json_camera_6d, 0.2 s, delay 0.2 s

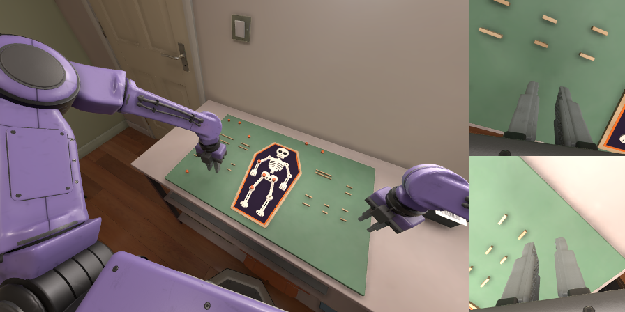R 391 193 503, -1 64 77, 38 71 -59, 22. L -79 44 669, 1 64 77, 93 27 -23, 22. Base. Head 16 50. Camera 1410, 0 -64 -77
{"right": {"position": [0.391, 0.193, 0.503], "rotation": [0.924, -0.289, 0.249, 0.382, 0.711, -0.590], "gripper": 0.022}, "left": {"position": [-0.079, 0.044, 0.669], "rotation": [0.359, -0.718, 0.597, 0.933, 0.272, -0.235], "gripper": 0.022}, "base": [0.000, 0.000, 0.000], "head": [0.286, 0.877]}

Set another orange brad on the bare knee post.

{"right": {"position": [0.391, 0.194, 0.503], "rotation": [0.924, -0.290, 0.248, 0.382, 0.711, -0.591], "gripper": 0.022}, "left": {"position": [-0.188, 0.042, 0.689], "rotation": [0.359, -0.715, 0.600, 0.933, 0.277, -0.228], "gripper": 0.022}, "base": [0.000, 0.000, 0.000], "head": [0.286, 0.877]}
